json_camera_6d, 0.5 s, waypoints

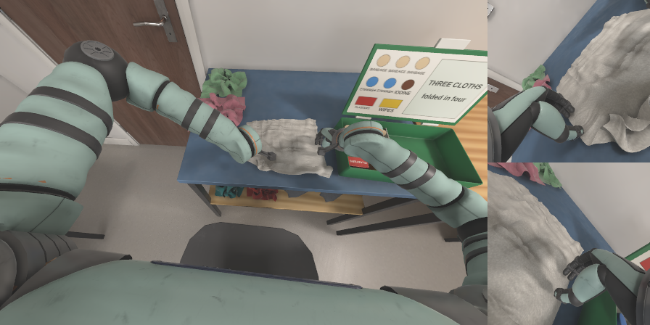R 273 -55 586, 1 47 88, 1 -88 47, 26, tips 13 20 104, 18 59 105, 4 59 105. L 18 -47 586, 1 46 89, -6 88 -46, 26, tips 13 -20 105, 18 -59 105, 4 -59 105. Base. Head 6 54. Camera 1340, -1 -47 -89
{"right": {"position": [0.273, -0.055, 0.586], "rotation": [-1.000, -0.005, 0.019, 0.013, -0.881, 0.474], "gripper": 0.026, "thumb": [0.013, 0.020, 0.104], "index": [0.018, 0.059, 0.105], "middle": [0.004, 0.059, 0.105]}, "left": {"position": [0.018, -0.047, 0.586], "rotation": [0.998, 0.043, -0.037, -0.055, 0.884, -0.463], "gripper": 0.026, "thumb": [0.013, -0.020, 0.105], "index": [0.018, -0.059, 0.105], "middle": [0.004, -0.059, 0.105]}, "base": [0.000, 0.000, 0.000], "head": [0.101, 0.949]}

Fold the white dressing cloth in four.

{"right": {"position": [0.273, -0.052, 0.595], "rotation": [-1.000, -0.004, 0.018, 0.012, -0.882, 0.471], "gripper": 0.026, "thumb": [0.013, 0.020, 0.104], "index": [0.017, 0.059, 0.106], "middle": [0.004, 0.060, 0.105]}, "left": {"position": [0.017, -0.042, 0.594], "rotation": [0.998, 0.042, -0.035, -0.054, 0.884, -0.464], "gripper": 0.026, "thumb": [0.013, -0.020, 0.105], "index": [0.018, -0.058, 0.105], "middle": [0.004, -0.058, 0.105]}, "base": [0.000, 0.000, 0.000], "head": [0.101, 0.949]}
